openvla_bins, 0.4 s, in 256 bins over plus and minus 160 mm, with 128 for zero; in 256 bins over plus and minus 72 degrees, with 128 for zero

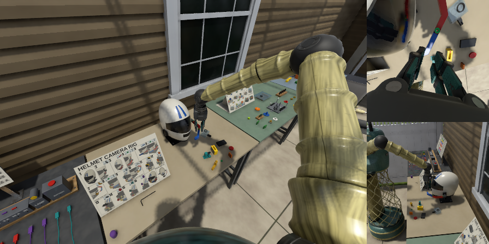R 104 35 958, 0 77 64, 100 1 -2, 24. Base. Head -15 40. Camera 1685, 0 -77 -64

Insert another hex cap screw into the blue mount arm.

83 120 63 126 137 136 45 128 128 128 128 128
